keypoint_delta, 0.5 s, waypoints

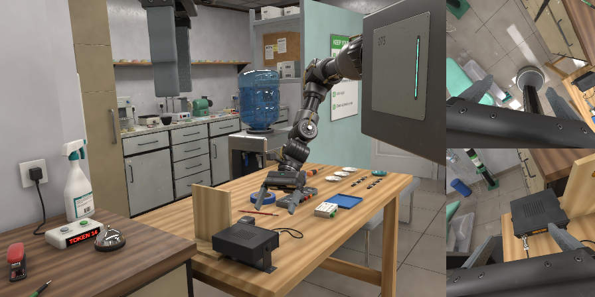R 133 387 1039, -43 68 -60, -75 10 66, 110. L -49 0 381, 0 100 0, 1 0 100, 110. Base. Camera 535, -1 19 98, 100 5 0

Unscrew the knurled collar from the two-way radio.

R533544533492487491490483489 L500500500 B500500500
